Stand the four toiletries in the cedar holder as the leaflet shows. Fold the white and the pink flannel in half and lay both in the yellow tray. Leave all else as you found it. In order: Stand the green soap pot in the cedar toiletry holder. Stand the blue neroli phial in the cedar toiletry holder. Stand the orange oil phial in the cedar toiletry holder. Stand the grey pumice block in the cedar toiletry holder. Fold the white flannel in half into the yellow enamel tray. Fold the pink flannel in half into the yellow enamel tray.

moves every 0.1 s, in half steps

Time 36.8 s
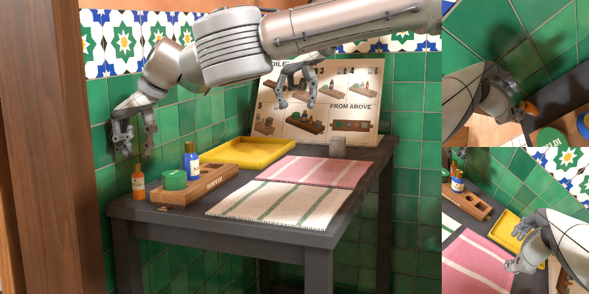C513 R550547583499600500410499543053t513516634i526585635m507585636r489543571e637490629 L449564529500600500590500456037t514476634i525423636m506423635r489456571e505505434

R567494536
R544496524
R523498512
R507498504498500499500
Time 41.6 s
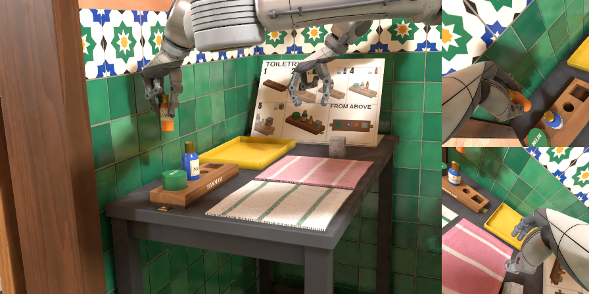C513 R558547587500600499410500544053t513516634i526585635m507585636r489543571e650485630 L469543542499600500570501428019t516467634i526431636m507432635r489454560e503494435

L590510557501522498500t503474491e503508542
L575536547501522498500t503474491e505524538
L551568532500524500500t503474491e508544524
L526590515500524500500t503474491e509552513
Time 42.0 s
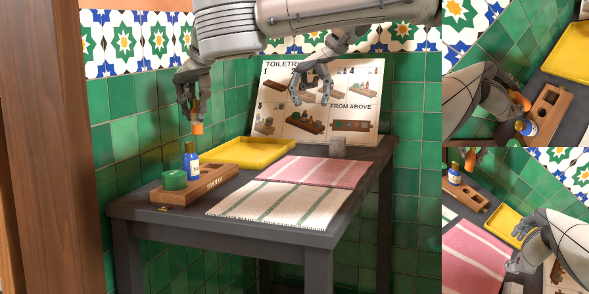C513 R558547587500600499410500544053t513516634i526585635m507585636r489543571e650485630 L483548551500600500559500419019t516467634i526431636m507432635r489454560e504498441

L510594503500520500500t503474491e509552509
L502580496501512498500t503474491e509546505
L502562496t503474491e509540505
L502536496502502501500t503474491e506528505
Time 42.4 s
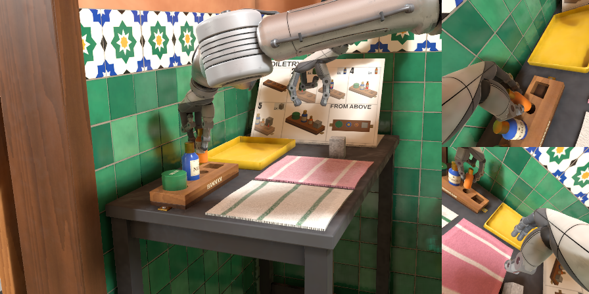C513 R558547587500600499410500544053t513516634i526585635m507585636r489543571e650485630 L485567553501600500549500413019t516467634i526431636m507432635r489454560e506507442

L502516496t503474491i497517494e503512504
Lt503474491
Lt503474491
L500498496t503474491
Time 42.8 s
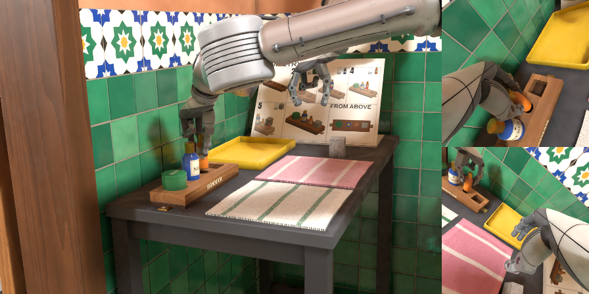C513 R558547587500600499410500544053t513516634i526585635m507585636r489543571e650486630 L485569553500600500549500413019t516467634i526431636m507432635r489454560e506508442

Lt503474491
Lt503474491
Lt503474491
L500498496t503474491
Lt503474491
Lt503474491
